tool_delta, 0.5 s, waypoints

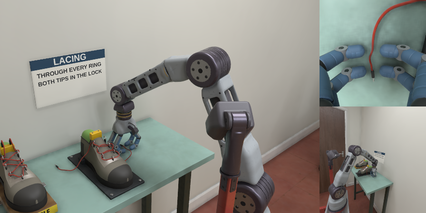R -126 700 1104, 0 100 1, -78 0 -63, 20, tips 19 -18 130, 18 18 130, -18 18 130, -18 -18 130. Base. Camera 697, 1 41 91, 100 -2 0

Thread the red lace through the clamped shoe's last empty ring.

R500500502500500500492t500504500i500496500m500495500r500506500 B500500500
